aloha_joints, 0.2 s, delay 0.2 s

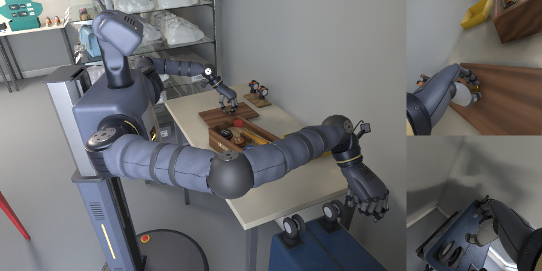R joints 98 30 -100 67 -118 88 -89, 700 -280 147, 0 0 -100, 60 -80 0, 30, tips 15 16 124, 15 78 126, 6 44 74, -10 40 66, -22 39 60. L joints 107 109 -117 108 98 -48 -28, 383 504 31, 0 0 -100, -93 37 0, 16, tips 15 -31 124, 23 -61 125, 6 -62 125, -10 -40 63, -21 -39 57. Torso joints 631. Base. Camera 352 -819 727, -7 84 -53, 100 4 -6
[1.868, 1.905, -2.043, 1.892, 1.706, -0.831, -0.492, 0.17, 0.015, -0.031, 0.124, 0.023, -0.061, 0.125, 0.006, -0.062, 0.125, -0.010, -0.040, 0.063, -0.021, -0.039, 0.057, 1.715, 0.522, -1.738, 1.166, -2.066, 1.536, -1.553, 0.31, 0.015, 0.016, 0.124, 0.015, 0.078, 0.126, 0.006, 0.044, 0.074, -0.010, 0.040, 0.066, -0.022, 0.039, 0.060, 0.631, 0.000, 0.000, 0.000]

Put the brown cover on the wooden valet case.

[1.892, 1.914, -2.023, 1.904, 1.696, -0.873, -0.473, 0.01, 0.017, -0.050, 0.117, 0.022, -0.051, 0.122, 0.006, -0.053, 0.122, -0.009, -0.040, 0.058, -0.021, -0.039, 0.053, 1.716, 0.524, -1.738, 1.169, -2.065, 1.536, -1.553, 0.32, 0.015, 0.016, 0.124, 0.015, 0.078, 0.126, 0.006, 0.044, 0.074, -0.010, 0.040, 0.066, -0.021, 0.039, 0.060, 0.630, 0.000, 0.000, 0.000]
